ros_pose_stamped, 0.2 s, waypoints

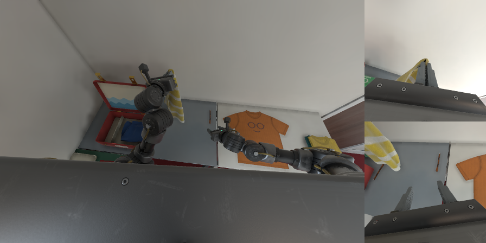R 439 -173 199, 64 20 -74, 30 -96 0, 60. L 567 87 484, 94 -22 -26, -12 -93 33, 3. Base. Head 3 61. Camera 116 3 863, 48 3 -88, 5 -100 0
right_pose: {position: {x: 0.4388, y: -0.1727, z: 0.1988}, orientation: {x: -0.923, y: -0.140, z: -0.355, w: 0.052}}
right_gripper: {position: 0.0601}
left_pose: {position: {x: 0.5673, y: 0.0865, z: 0.4836}, orientation: {x: 0.791, y: 0.050, z: 0.585, w: 0.174}}
left_gripper: {position: 0.0027}
base: {forward: 0.0000, left: 0.0000, turn_left: 0.000}
head: {pan: 0.053, tilt: 1.066}

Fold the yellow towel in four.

right_pose: {position: {x: 0.4388, y: -0.1726, z: 0.1989}, orientation: {x: -0.923, y: -0.140, z: -0.355, w: 0.052}}
left_pose: {position: {x: 0.5675, y: 0.0864, z: 0.4837}, orientation: {x: 0.790, y: 0.052, z: 0.585, w: 0.174}}
left_gripper: {position: 0.0010}
